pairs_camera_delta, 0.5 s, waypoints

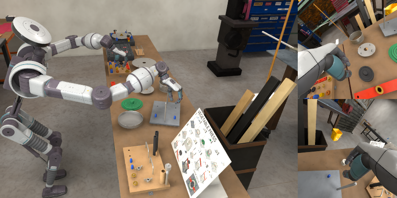R 182 5 1703, 3 86 50, 80 28 -53, 24, tips 21 36 153, 29 81 155, 5 80 155. L -242 -299 2137, -2 84 54, -95 15 -27, 16, tips 21 -40 153, 30 -76 154, 6 -77 154. Base. Camera 1107, 3 -84 -54

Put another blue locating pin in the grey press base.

R: position x=-64 y=+15 z=-104 rotation rx=+0.0 ry=-3.1 rz=-1.3 thumb thumb_x=+0 thumb_y=+1 thumb_z=+0 index index_x=+0 index_y=+0 index_z=+0 middle middle_x=+1 middle_y=+0 middle_z=+0 | L: position x=+0 y=+0 z=+0 rotation rx=+0.1 ry=+0.0 rz=+0.0 grip=-1 thumb thumb_x=+0 thumb_y=+0 thumb_z=+0 index index_x=+0 index_y=+0 index_z=+0 middle middle_x=+0 middle_y=+0 middle_z=+0 | base forward=+0 left=+0 turn_left=+0.0
